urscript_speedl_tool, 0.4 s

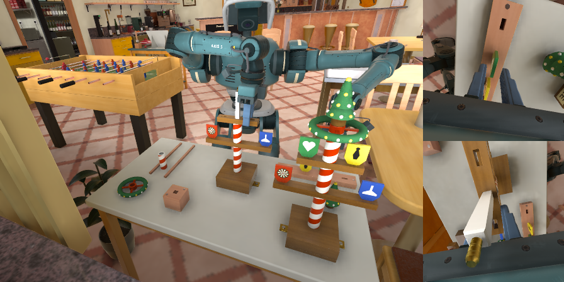R 98 300 653, -6 100 2, 39 0 92, 25. L 378 461 654, -5 100 2, -39 0 -92, 24. Base. Camera 550, -3 49 87, 100 5 0

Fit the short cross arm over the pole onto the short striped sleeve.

speedl(in_tool([0.000, 0.001, 0.000, 0.00, 0.01, 0.00]), a=5) # right
rq_move(166) # right
speedl(in_tool([0.001, 0.000, 0.010, 0.00, 0.00, 0.00]), a=5) # left
rq_move(199) # left
set_base([0.000, 0.000, 0.000])
